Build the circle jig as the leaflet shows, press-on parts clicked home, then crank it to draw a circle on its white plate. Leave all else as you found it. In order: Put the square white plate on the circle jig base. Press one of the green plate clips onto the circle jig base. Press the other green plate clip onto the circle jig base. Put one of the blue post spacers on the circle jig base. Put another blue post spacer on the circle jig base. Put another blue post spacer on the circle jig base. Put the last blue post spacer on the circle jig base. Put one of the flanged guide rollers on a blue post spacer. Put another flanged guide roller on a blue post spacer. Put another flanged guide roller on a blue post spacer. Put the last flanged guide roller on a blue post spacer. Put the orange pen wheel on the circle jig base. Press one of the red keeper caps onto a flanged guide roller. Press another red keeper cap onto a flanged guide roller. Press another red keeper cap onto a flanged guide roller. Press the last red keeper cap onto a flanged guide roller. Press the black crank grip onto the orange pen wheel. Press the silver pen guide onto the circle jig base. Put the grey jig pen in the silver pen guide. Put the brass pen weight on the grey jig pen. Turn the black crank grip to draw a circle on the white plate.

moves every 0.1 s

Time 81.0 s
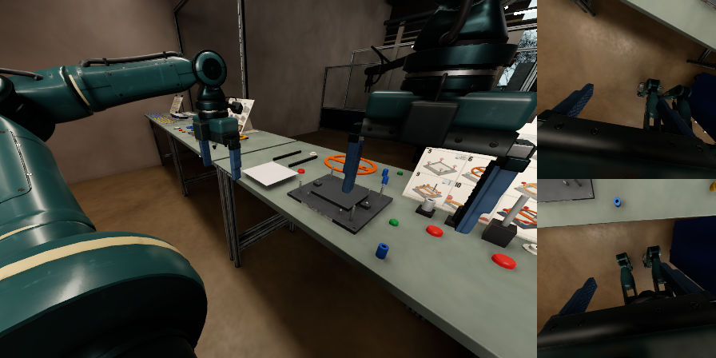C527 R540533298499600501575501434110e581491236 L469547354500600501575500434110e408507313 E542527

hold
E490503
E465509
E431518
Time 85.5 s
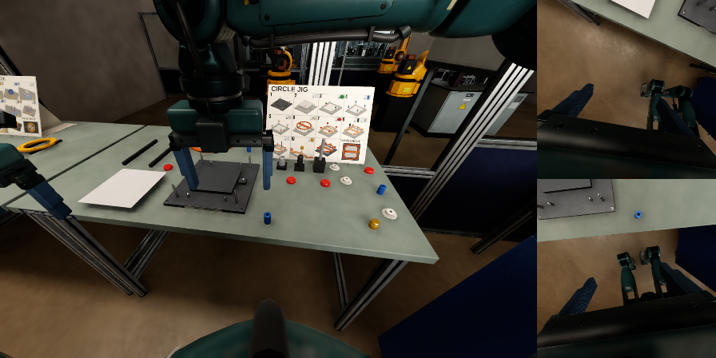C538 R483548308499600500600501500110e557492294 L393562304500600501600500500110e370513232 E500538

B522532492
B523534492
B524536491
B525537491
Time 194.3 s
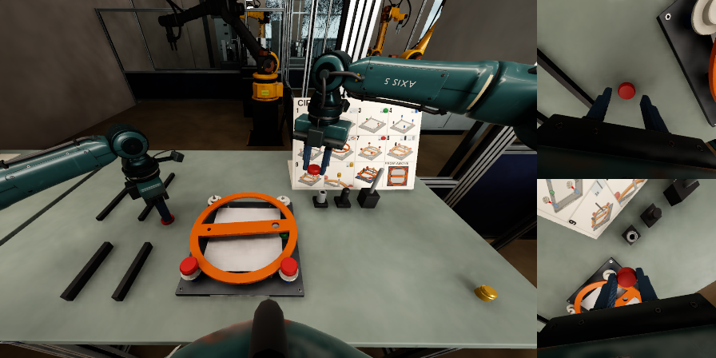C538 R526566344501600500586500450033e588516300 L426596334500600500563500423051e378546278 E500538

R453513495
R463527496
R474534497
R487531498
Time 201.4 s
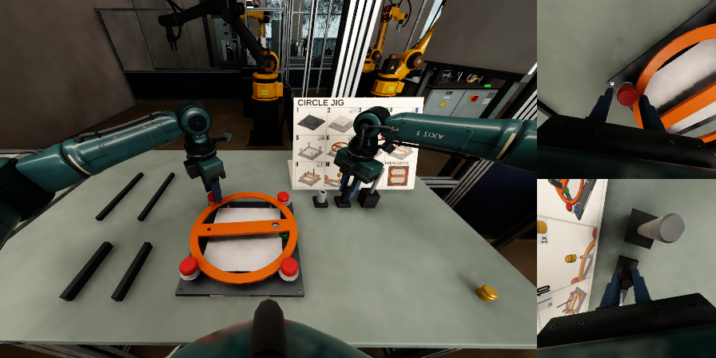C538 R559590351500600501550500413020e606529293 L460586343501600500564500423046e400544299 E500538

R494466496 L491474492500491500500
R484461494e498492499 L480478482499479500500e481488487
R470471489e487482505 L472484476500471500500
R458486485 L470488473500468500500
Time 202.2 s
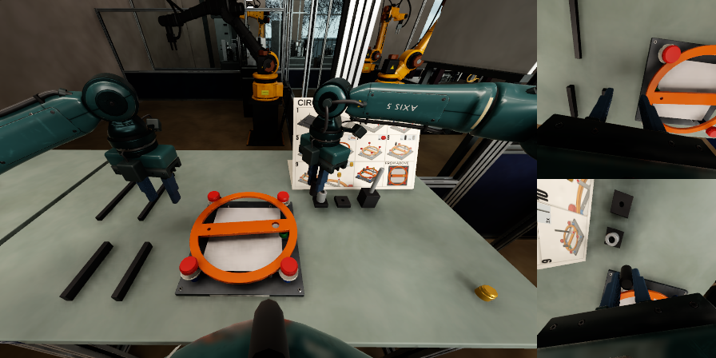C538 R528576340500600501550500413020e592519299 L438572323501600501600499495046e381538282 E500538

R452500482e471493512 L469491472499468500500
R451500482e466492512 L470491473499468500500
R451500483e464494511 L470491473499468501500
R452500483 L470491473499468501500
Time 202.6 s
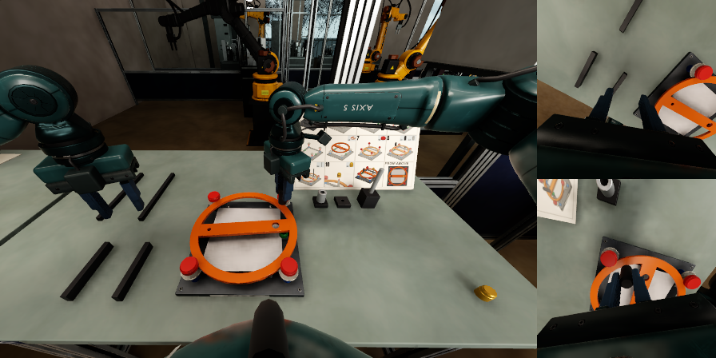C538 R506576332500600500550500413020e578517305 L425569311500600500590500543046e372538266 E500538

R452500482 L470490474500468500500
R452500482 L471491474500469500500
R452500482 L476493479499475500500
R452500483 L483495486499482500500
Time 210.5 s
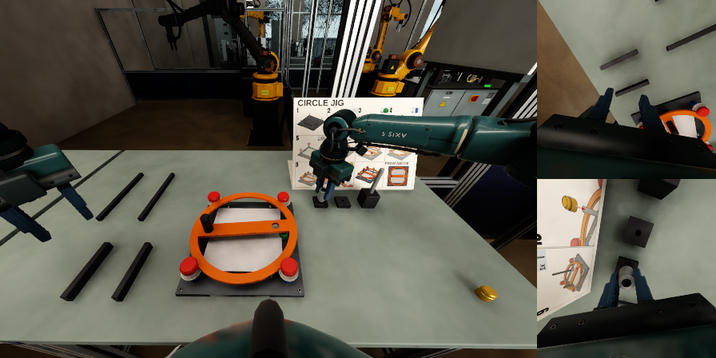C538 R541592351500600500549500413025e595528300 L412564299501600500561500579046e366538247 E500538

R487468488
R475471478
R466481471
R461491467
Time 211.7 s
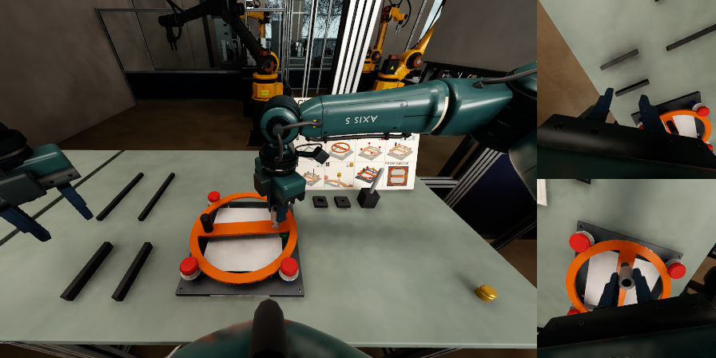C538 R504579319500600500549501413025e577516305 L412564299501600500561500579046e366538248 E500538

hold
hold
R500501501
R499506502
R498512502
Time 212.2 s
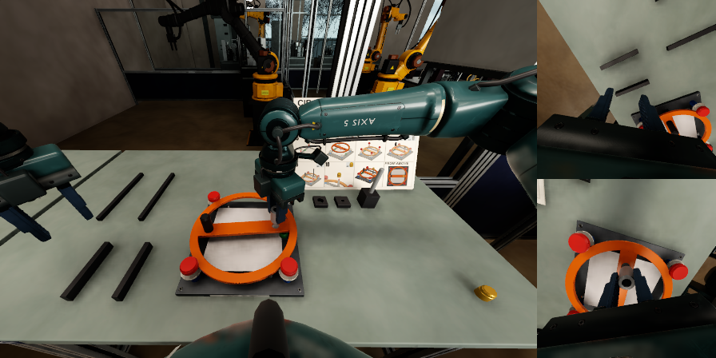C538 R504581320500600500549500413025e577517305 L412564299501600500561500579046e366538248 E500538

R499514501500500501500
R500512501
R500512500
R500512500
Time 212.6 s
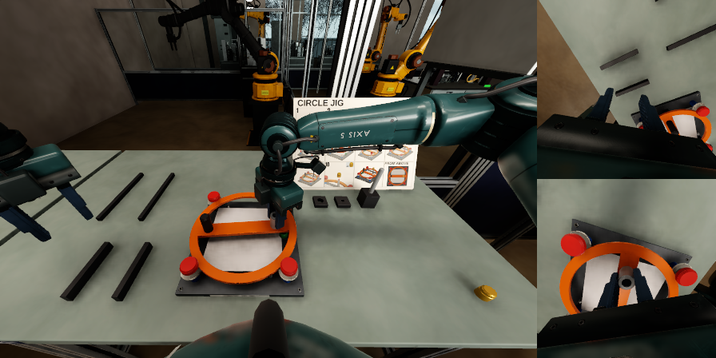C538 R504586320499600500549501413025e577520306 L412564299501600500561500579046e366538248 E500538

R500508499
hold
R500502500
R500497500
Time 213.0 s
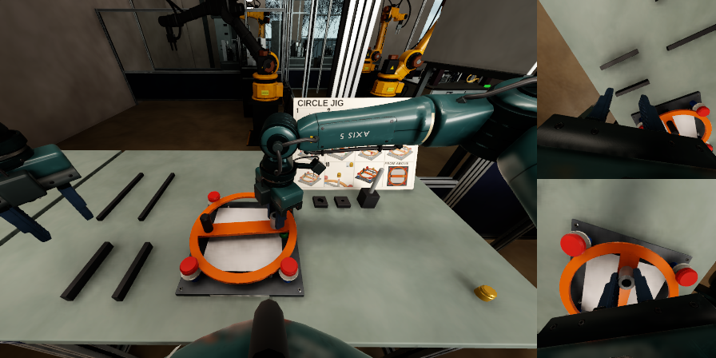C538 R504585320499600500549501413025e577520306 L412564299501600500561500579046e366538248 E500538

R500496500
hold
hold
hold
R499498500500500500513
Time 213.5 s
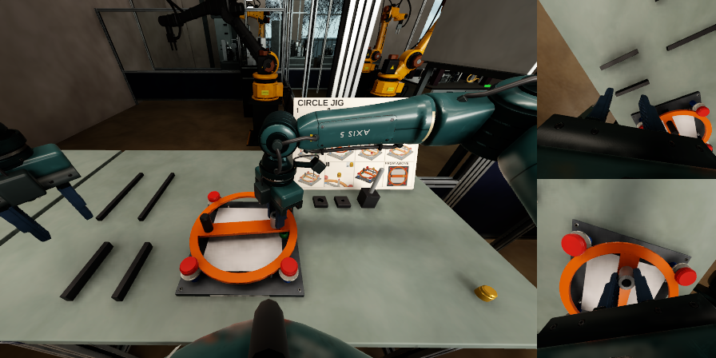C538 R504585320499600500549500413025e577519306 L412564299501600500561500579046e366538248 E500538

hold
hold
hold
R501495500
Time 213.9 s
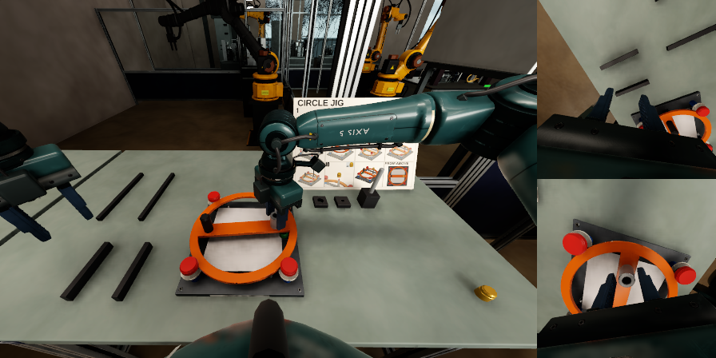C538 R503584320499600500549500413038e576519306 L412564299501600500561500579046e366538248 E500538

R501483499
R509476503e508487493
R524478510e520490490
R537484516e529497488
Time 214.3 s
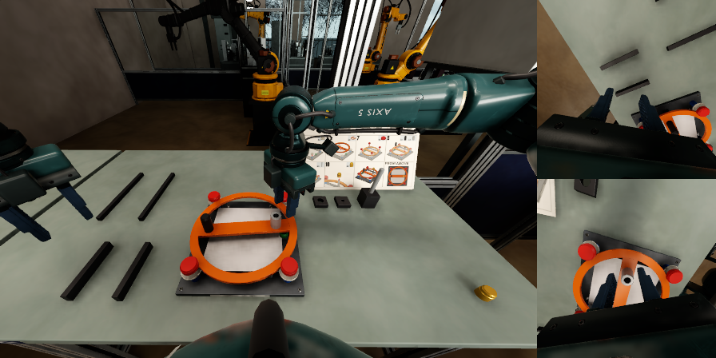C538 R511575323499600500549501413038e581515303 L412564299501600500561500579046e366538248 E500538

R543490519e534501486
R546493520
R546494520
R546494520500500499500
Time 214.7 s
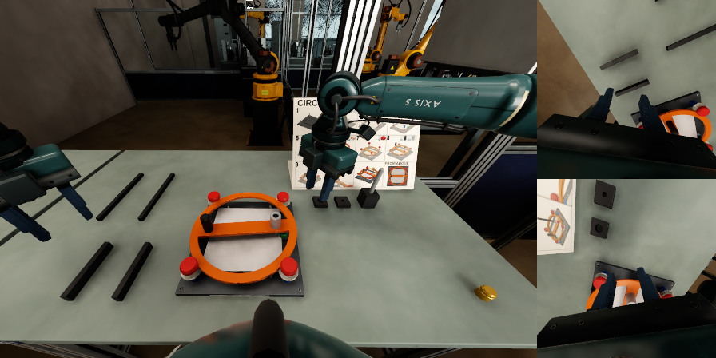C538 R531572331499600500549501413038e596517297 L412564299501600500561500579046e366538248 E500538

R546494520
R546494520
R546494520
R546494520e515500487
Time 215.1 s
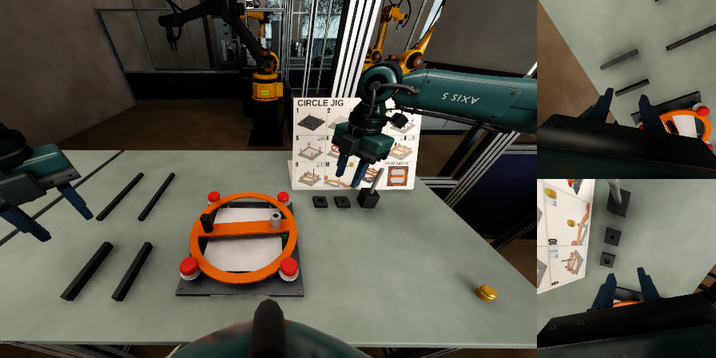C538 R551569340500600500549500413038e606520290 L412564299501600500561500579046e366538248 E500538

R546494520
R545493520
R544494519500500499500
R537495516
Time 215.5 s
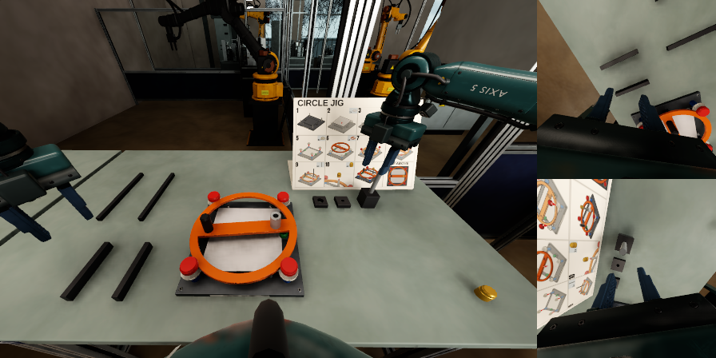C538 R571566349500600500549500413038e610520286 L412564299501600500561500579046e366538248 E500538

R528496512
R517497508
hold
hold
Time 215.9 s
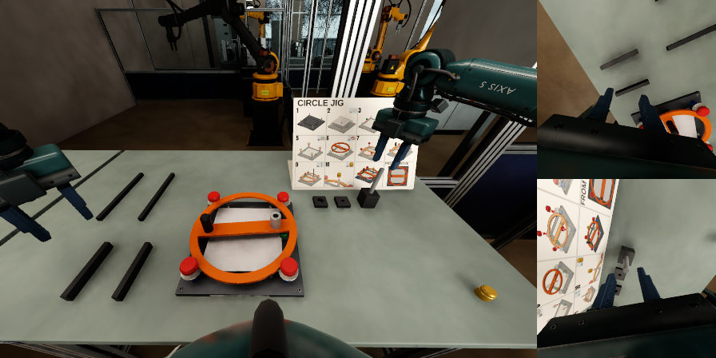C538 R577566351500600500549500413038e611521286 L412564299501600500561500579046e366538248 E500538

hold
R500500500
R501504500
R503512500500500502500
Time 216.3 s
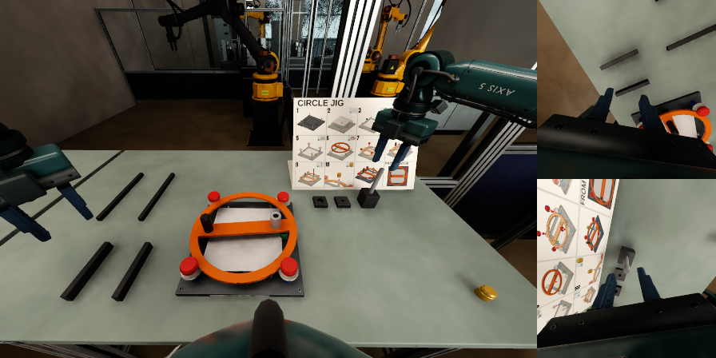C538 R577567351500600500549500413038e611521286 L412564299501600500561500579046e366538248 E500538

R503520500499500503500
R501525500
R499527499
R499527499
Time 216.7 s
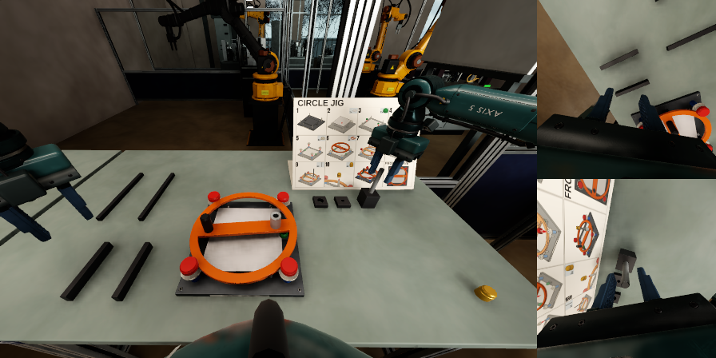C538 R578578351498600499549500413038e613526285 L412564299501600500561500579046e366538248 E500538

R500524499
R500519500e501504500
R500512500
hold
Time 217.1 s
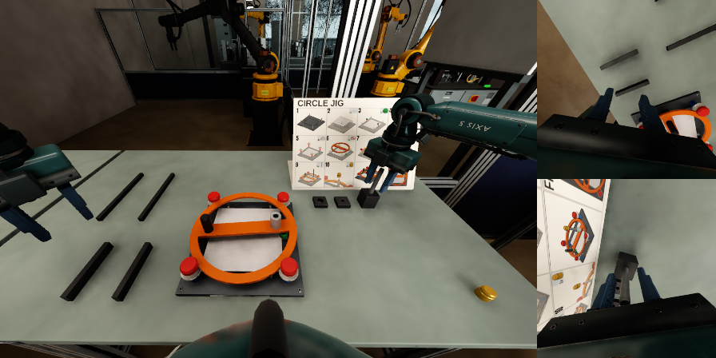C538 R578585351498600499550500413038e614528285 L412564299501600500561500579046e366538248 E500538

hold
hold
R500500500500500500462
hold
hold
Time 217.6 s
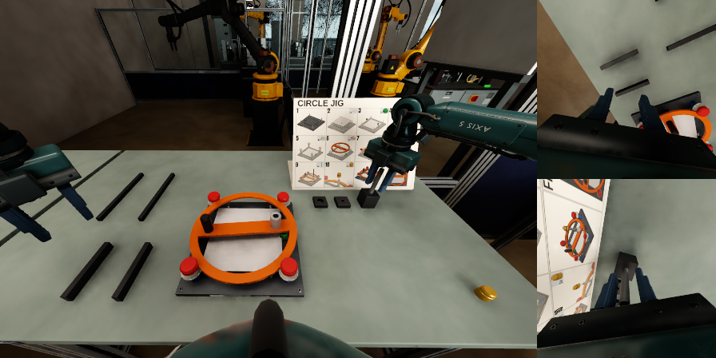C538 R578585351498600499549500413026e614528285 L412564299501600500561500579046e366538248 E500538

hold
hold
hold
R501493499
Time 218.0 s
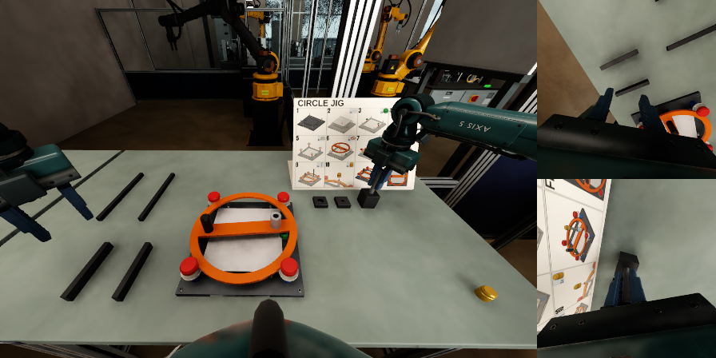C538 R578585351498600500550501413011e614528285 L412564299501600500561500579046e366538248 E500538

R501482499
R501468499
R502457499
R494458496
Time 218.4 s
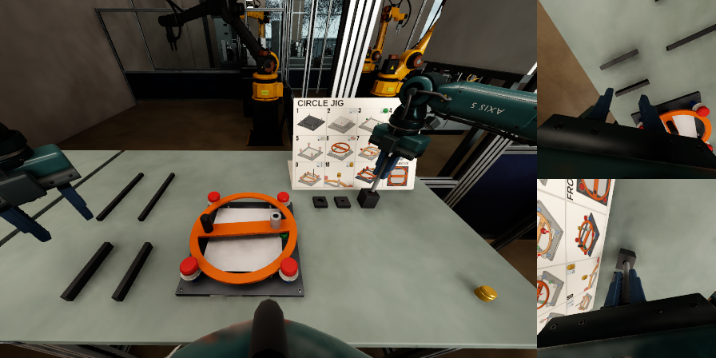C538 R578572351498600499549500413011e613524285 L412564299501600500561500579046e366538248 E500538

R477469491
R463481485e492486503
R456490481
R454494480500500500500
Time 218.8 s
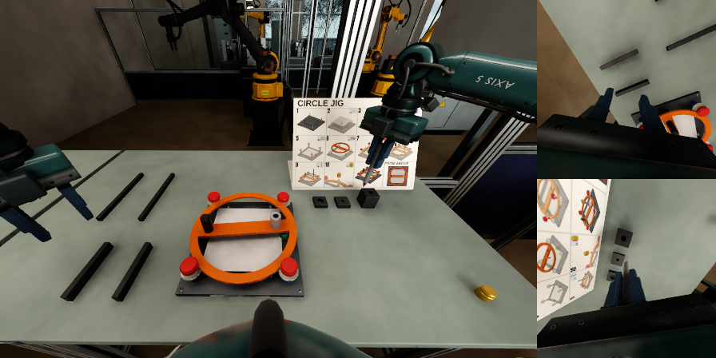C538 R564563345498600500549500413011e609519286 L412565299501600500561500579046e366538248 E500538

R454496480
R453496480500500500500
R453496480
R453496480e479488511
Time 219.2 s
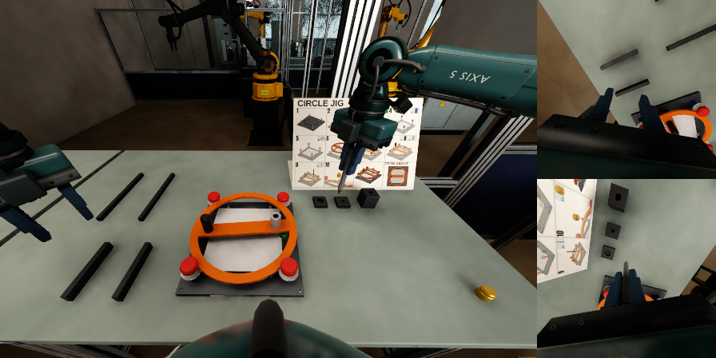C538 R543561336499600500549500413011e602515291 L412565299501600500561500579046e366538248 E500538

R454496480e476486511
R454496480501500500500
R453495480
R454496479
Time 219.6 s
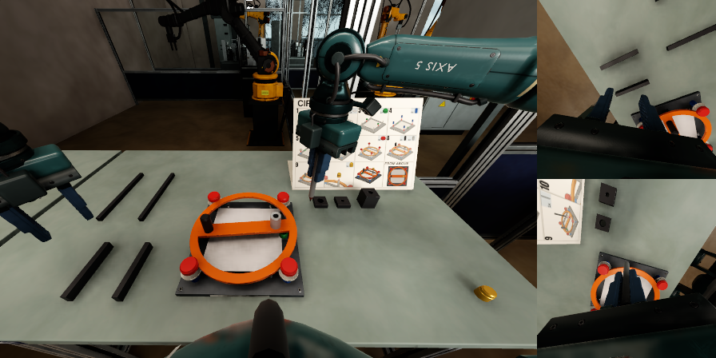C538 R522559328499600501549501413011e591510296 L412564299501600500561500579046e366538248 E500538

R455496481
R462497484
R471498487
R483498493500499500500e485493501
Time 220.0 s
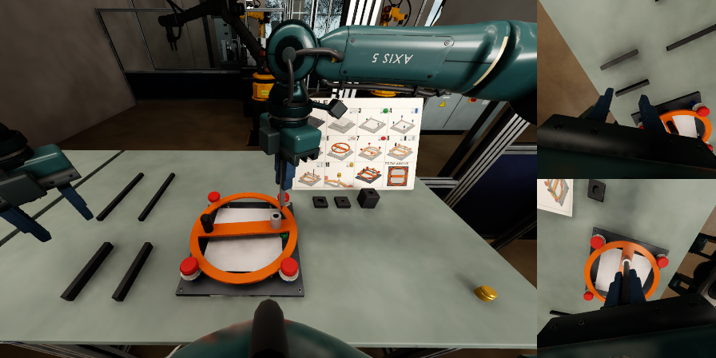C538 R506557320499600501549501413011e578507300 L412565299501600500561500579046e366538248 E500538

R493499497
hold
R501500500
hold
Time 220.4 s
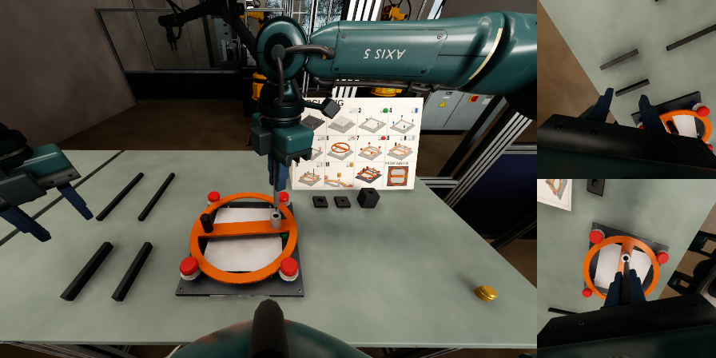C538 R504557319499600501550501413011e577505300 L412564299501600500561500579046e366538248 E500538

hold
R500507501
R500513502499500501500
R500514502
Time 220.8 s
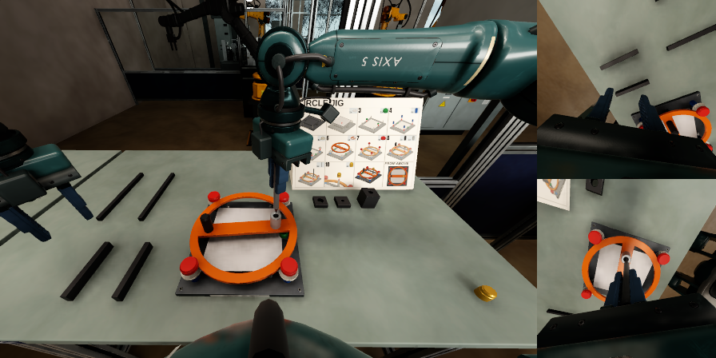C538 R504560320499600500550501414011e577507301 L412564299501600500561500579046e366538248 E500538

R500513501
R500517500
R500522500
R500527500
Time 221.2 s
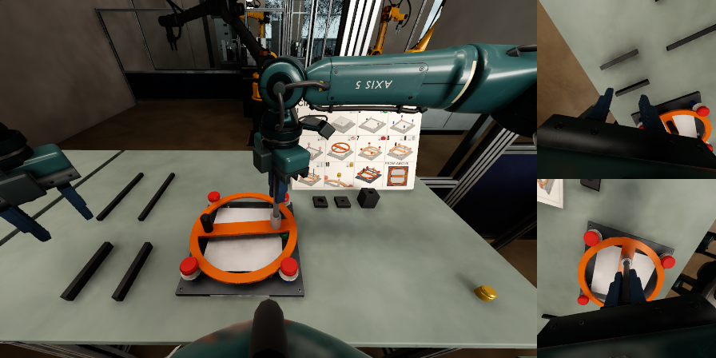C538 R504568320498600500550501414011e577510302 L412564299501600500561500579046e366538248 E500538

R500530500
R500524500
R500516500
R500508500
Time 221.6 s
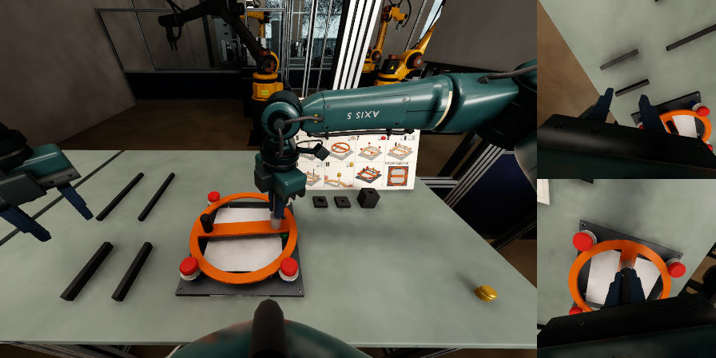C538 R504578320498600500550501414011e577515304 L412564299501600500561500579046e366538248 E500538

R500503500
hold
hold
R500500500
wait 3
R500500500500500500530
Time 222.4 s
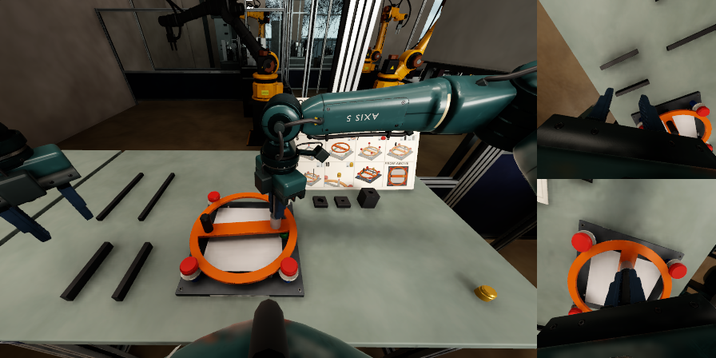C538 R504578320498600500550501413011e578515304 L412564299501600500561500579046e366538248 E500538

hold
hold
hold
hold
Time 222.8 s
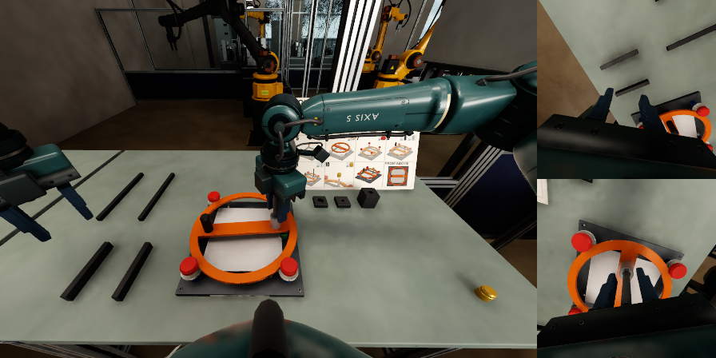C538 R504578320498600500550501414039e578515304 L412564299501600500561500579046e366538248 E500538

hold
R500496500
R500485500
R500471500
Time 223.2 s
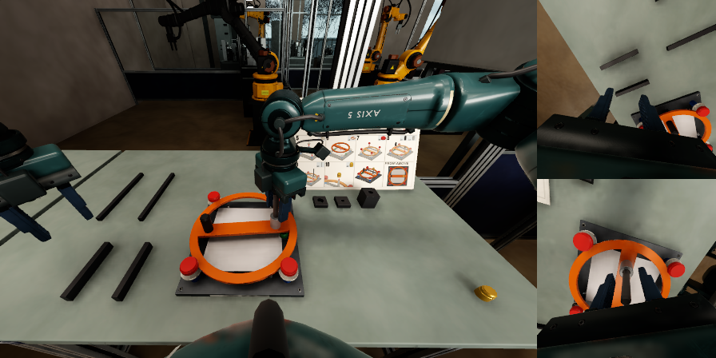C538 R504575320498600500550501414041e578514304 L412564299501600500561500579046e366538248 E500538

R500458500
R505456498
R519467494
R533483490
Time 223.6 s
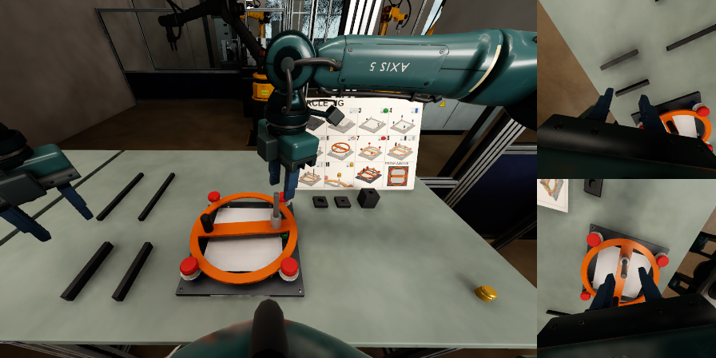C538 R508559319498600500550501413041e581508300 L412564299501600500561500579046e366538248 E500538

R542501487e539502483
R546514485e544508480
R547518484
R547518485
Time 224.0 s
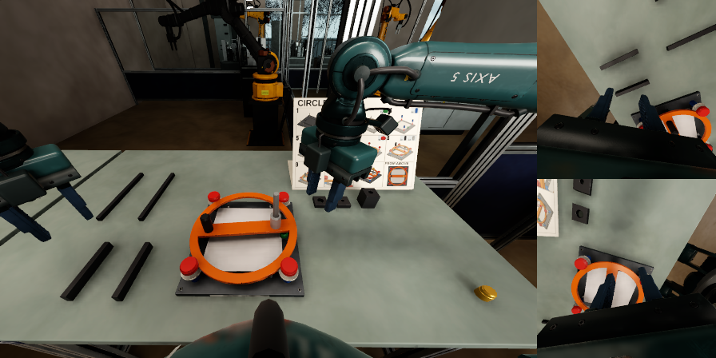C538 R527562312498600500550501414041e600511291 L412564299501600500561500579046e366538248 E500538

R547518485500500499500
R547518485
R547518485e537520464
R547518485e535520459
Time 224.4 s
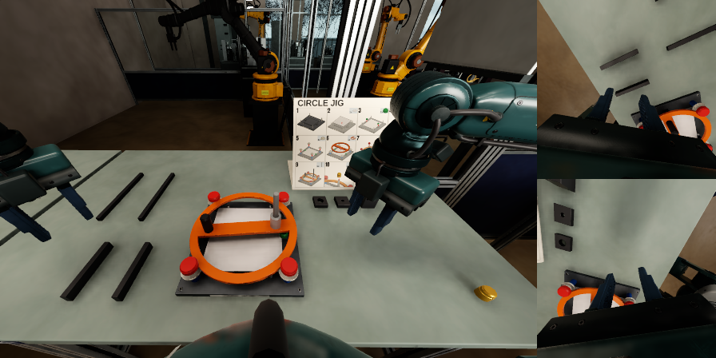C538 R548570306498600501550501413041e618520277 L412564299501600500561500579046e366538248 E500538

R547517485
R547517485
R547517485
R547517485
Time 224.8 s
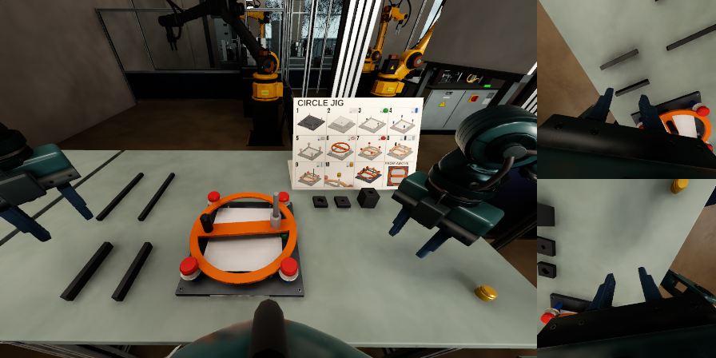C538 R569578299498600501550501413041e630532256 L412564299501600500561500579046e366538248 E500538

R547518485
R546517485500501499500
R547517484
R547517485500500499500
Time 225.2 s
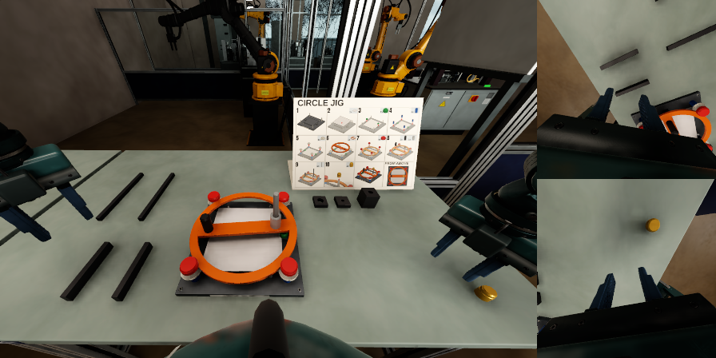C538 R590586292499600501549501413041e634543232 L412564299501600500561500579046e366538248 E500538

R546517486e495519456
R541515487e493517465
R532512490500500499500e494510475
R521507494e496505486
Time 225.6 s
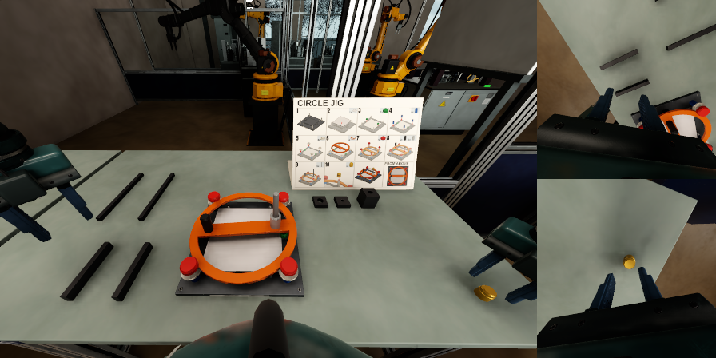C538 R607592286499600501550501413041e632549216 L412564299501600500561500579046e366538248 E500538

R509503498
hold
hold
hold
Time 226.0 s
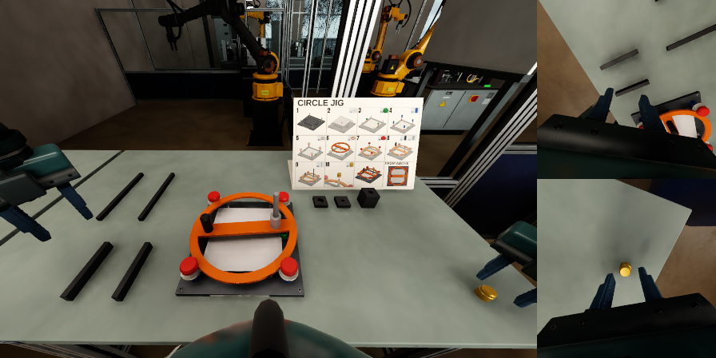C538 R610593286500600501550501413041e631550215 L412564299501600500561500579046e366538248 E500538

hold
R500510500
R500519501
R500521501
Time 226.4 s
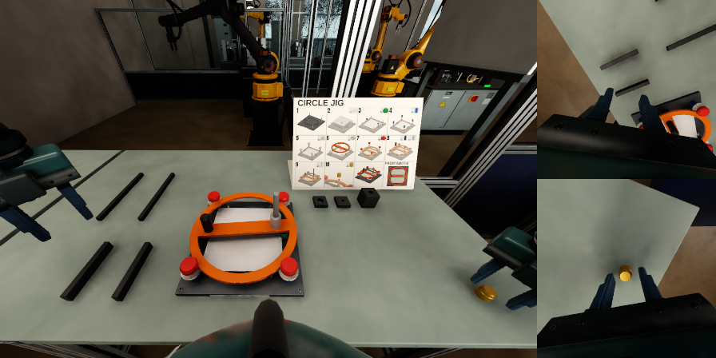C538 R610599286500600500550500413041e631549214 L412564299501600500561500579046e366538248 E500538

R500517500
R500510500
hold
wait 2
R500499500500500500460
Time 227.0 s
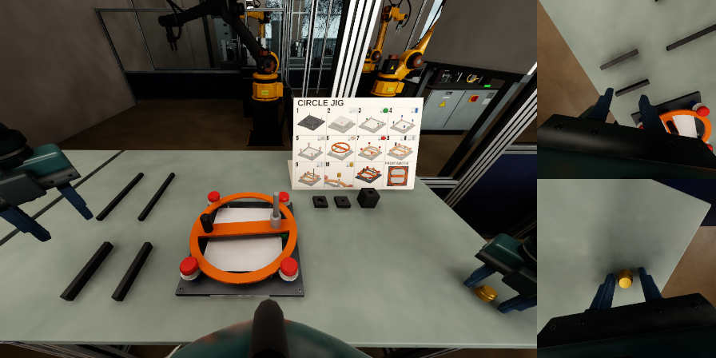C538 R610602286500600501550500413041e631549214 L412564299501600500561500579046e366538248 E500538

hold
R500500500
hold
hold
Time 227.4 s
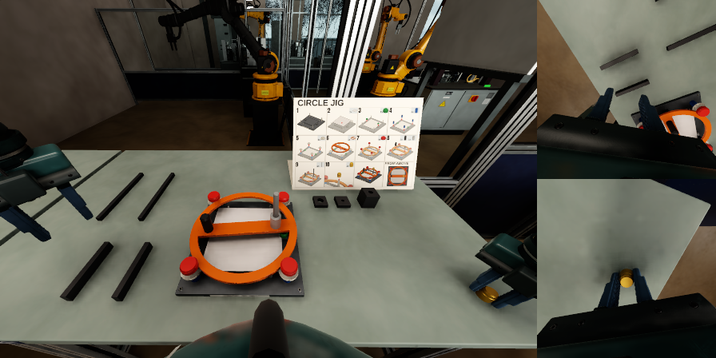C538 R610602286500600501550500413023e631549214 L412564299501600500561500579046e366538248 E500538

hold
R500494500
R500482500e500503501
R491474503e502501509
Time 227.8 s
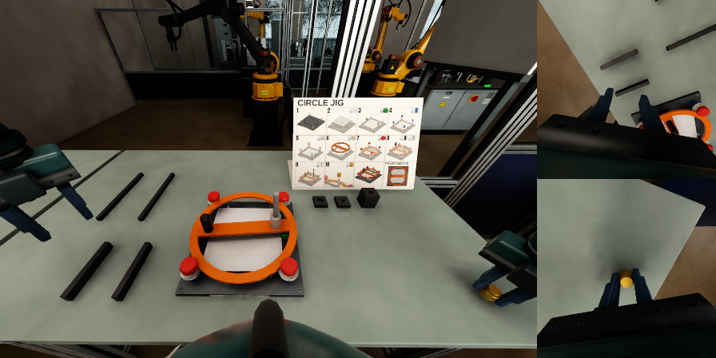C538 R610599286500600501550500413023e631550214 L412564299501600500561500579046e366538248 E500538

R475472508e505495524
R462475512
R456479514
R454482515
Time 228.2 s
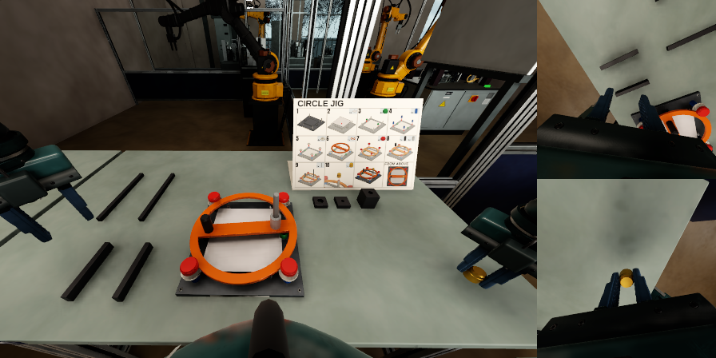C538 R595588291501600500550500413023e634545228 L412565299501600500561500579046e366538247 E500538

R453483515
R453483514
R453482515
R453482515
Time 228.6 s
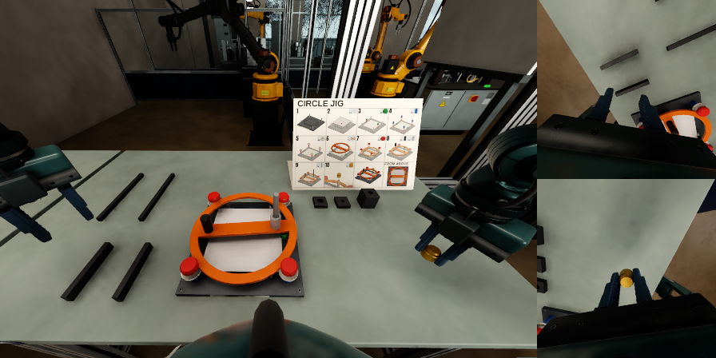C538 R574580297500600501550500413023e632534251 L412565299500600500561500579046e366538248 E500538

R453482515e480473551
R453482515e475471548
R453482516e471472545
R453481516e467475542
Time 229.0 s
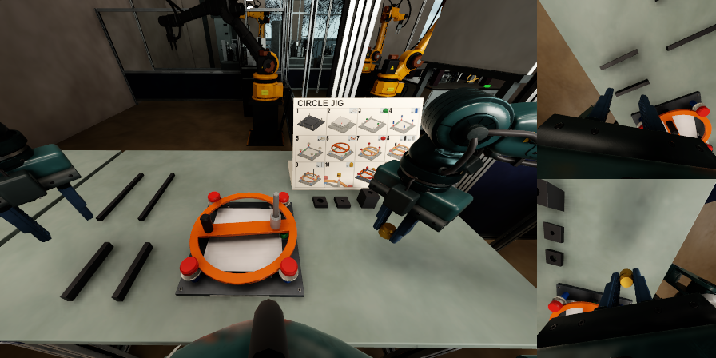C538 R553572304500600500550500413023e621522273 L412564299501600500561500579046e366538248 E500538

R453482515e464477538
R454482515e462479534
R454482515e461481530
R453482514e458482527
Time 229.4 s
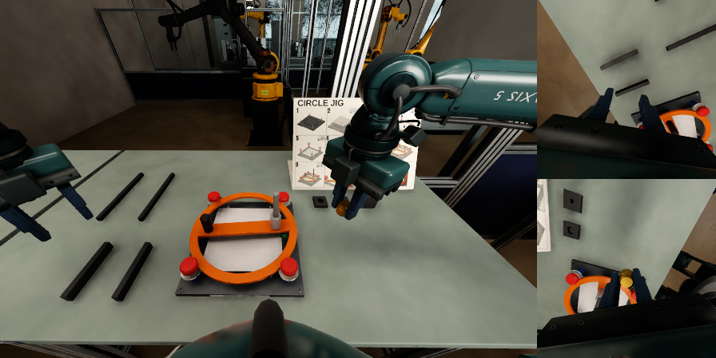C538 R533564310500600500550500413023e604512288 L412564299501600500561500579046e366538248 E500538

R453482515e457484523
R454482515e457486520
R455483514e457488516
R462485512e463490511
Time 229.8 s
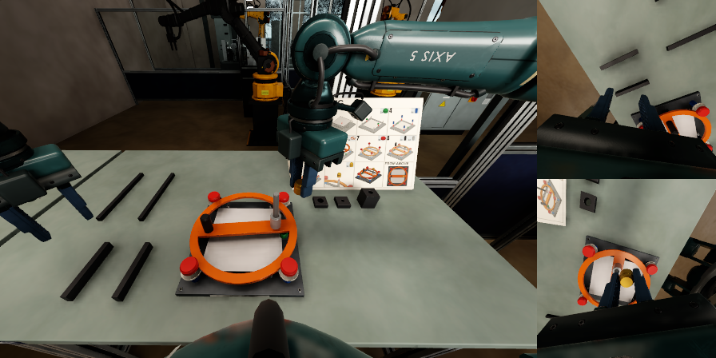C538 R512556317500600500550500413023e584506297 L412564299500600500561500579046e366538248 E500538

R472489509
R483493506
hold
R499499501
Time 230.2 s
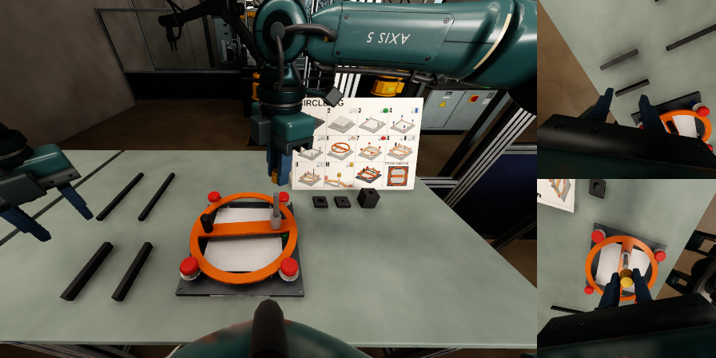C538 R504553319500600500550501413023e576504299 L412564299501600500561500579046e366538248 E500538

R500500500
hold
R500505500
R500513501
